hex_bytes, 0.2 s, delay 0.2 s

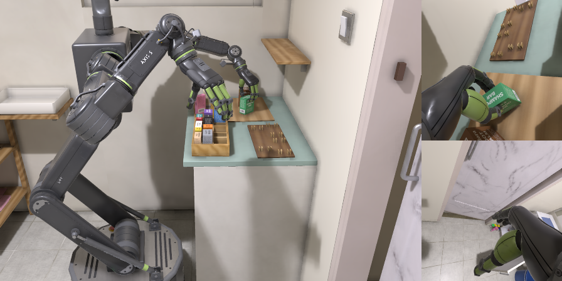R -5 365 905, -1 100 -1, 87 0 -49, 96, tips 15 -12 123, 21 106 124, 4 106 125, -13 107 122, -28 104 102. L 177 621 1686, 0 100 1, -71 -1 70, 32, tips 17 -23 124, 21 -70 125, 5 -70 126, -10 -40 66, -22 -39 59. Base. Camera 708, 0 45 89, 100 0 0

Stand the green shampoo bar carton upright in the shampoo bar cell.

7FD7FC7FF8008008000008008008008008008008008008008008008008008008009CC7AE65F7FD7FC735D17800800800800800800800800800800800800800800800800800800
